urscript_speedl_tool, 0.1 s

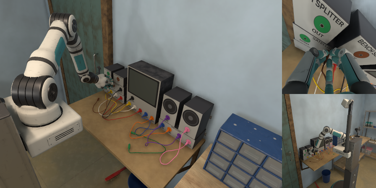R -183 716 1203, 59 55 59, 56 25 -79, 16, tips 0 -16 146, 15 -5 147, 10 12 147, -9 14 147, -16 -6 147. Base. Camera 853, 4 55 83, 100 -7 0

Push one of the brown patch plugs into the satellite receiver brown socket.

speedl(in_tool([0.006, -0.004, 0.009, 0.00, 0.00, 0.00]), a=5)
rq_move(226)
set_thumb([0.000, 0.000, 0.000])
set_index([0.000, 0.000, 0.000])
set_middle([0.000, 0.000, 0.000])
set_ring([0.000, 0.000, 0.000])
set_little([0.000, 0.000, 0.000])
set_base([0.000, 0.000, 0.00])
